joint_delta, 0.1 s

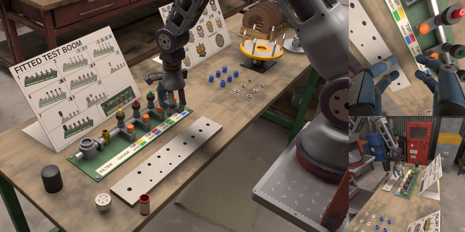R joints -2 40 114 -1 26 27, 735 12 910, 0 -1 -100, 91 -43 0, 37, tips 18 -26 146, 18 26 146, -18 25 146, -18 -25 146. Torso joints 504. Base. Camera 162 734 1576, 48 -63 -61, -78 -63 3

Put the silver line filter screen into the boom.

R444490531506484371501t500500500i500501500m500501500r500499500 B500500500
